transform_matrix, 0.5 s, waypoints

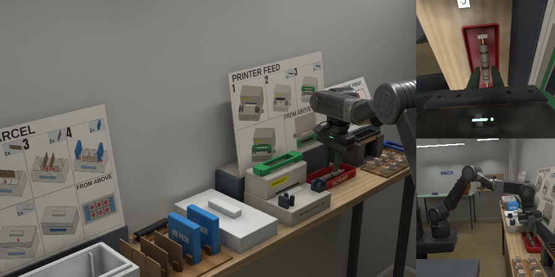R 633 -403 54, 10 -1 -99, 99 -13 10, 25. Camera -147 1123 780, 60 -71 -35, -77 -64 -1
matrix: 0.135 0.986 0.101 0.633 0.991 -0.134 -0.013 -0.403 0.001 0.102 -0.995 0.054; gripper: 0.025

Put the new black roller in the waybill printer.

matrix: 0.121 0.984 0.132 0.652 0.993 -0.120 -0.015 -0.298 0.001 0.132 -0.991 0.160
